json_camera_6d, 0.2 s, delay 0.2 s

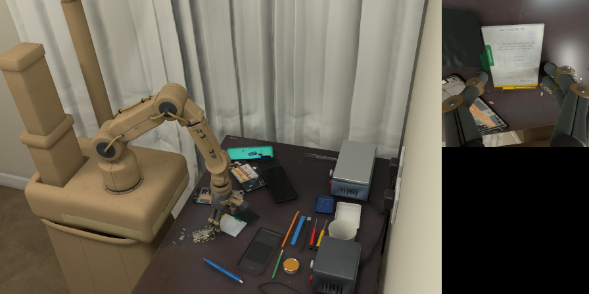R 13 218 1411, 9 79 61, -58 54 -61, 70, tips 0 -42 122, 10 42 123, -10 42 123. Camera 1788, -9 -79 -61
{"arm": {"position": [0.013, 0.218, 1.411], "rotation": [0.810, 0.298, -0.505, -0.579, 0.540, -0.610], "gripper": 0.070, "thumb": [0.000, -0.042, 0.122], "index": [0.010, 0.042, 0.123], "middle": [-0.010, 0.042, 0.123]}}

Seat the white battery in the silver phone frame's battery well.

{"arm": {"position": [0.013, 0.218, 1.411], "rotation": [0.809, 0.298, -0.506, -0.580, 0.542, -0.608], "gripper": 0.040, "thumb": [0.000, -0.028, 0.122], "index": [0.010, 0.024, 0.123], "middle": [-0.010, 0.024, 0.123]}}
